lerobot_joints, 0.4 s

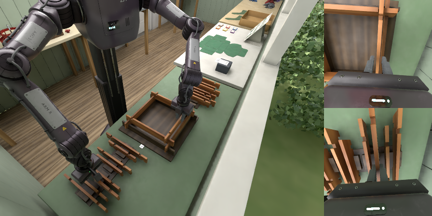R joints 73 53 -121 68 -45 5 -83, 462 -432 71, 0 0 -100, 23 -97 0, 9. L joints 70 17 -97 66 -70 -12 60, 519 83 140, 0 0 -100, 98 21 0, 22. Torso joints 929. Base. Camera 854 -427 850, -47 50 -73, 69 72 5
{"right_j1.pos": 72.8, "right_j2.pos": 53.3, "right_j3.pos": -120.6, "right_j4.pos": 68.2, "right_j5.pos": -44.5, "right_j6.pos": 5.0, "right_j7.pos": -83.5, "right_grip.pos": 9, "left_j1.pos": 70.3, "left_j2.pos": 16.9, "left_j3.pos": -97.4, "left_j4.pos": 65.6, "left_j5.pos": -70.0, "left_j6.pos": -11.8, "left_j7.pos": 60.0, "left_grip.pos": 20, "t1.pos": 929.5, "forward.pos": 0.0, "left.pos": 0.0, "turn_left.pos": 0.0}

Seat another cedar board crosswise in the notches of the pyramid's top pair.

{"right_j1.pos": 77.5, "right_j2.pos": 59.3, "right_j3.pos": -116.8, "right_j4.pos": 81.3, "right_j5.pos": -51.7, "right_j6.pos": -0.9, "right_j7.pos": -68.1, "right_grip.pos": 0, "left_j1.pos": 73.4, "left_j2.pos": 25.1, "left_j3.pos": -99.2, "left_j4.pos": 75.6, "left_j5.pos": -70.3, "left_j6.pos": -10.5, "left_j7.pos": 46.3, "left_grip.pos": 20, "t1.pos": 930.5, "forward.pos": 0.1, "left.pos": 0.0, "turn_left.pos": 0.0}
